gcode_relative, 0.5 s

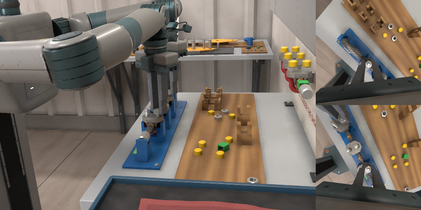R 543 -62 99, 0 0 -100, 86 -51 0, 23. L 532 127 98, 1 0 -100, 86 -51 1, 23. Camera 818 -1006 447, -27 91 -33, 96 26 -6

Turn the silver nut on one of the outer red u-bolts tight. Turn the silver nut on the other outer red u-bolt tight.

T1 G91 G1 X2.9 Y-5.0 Z-0.4 A0.1 B-0.5 C-59.9 S0.0
T2 G91 G1 X1.8 Y-4.5 Z-1.3 A0.2 B-0.1 C-59.4 S0.0
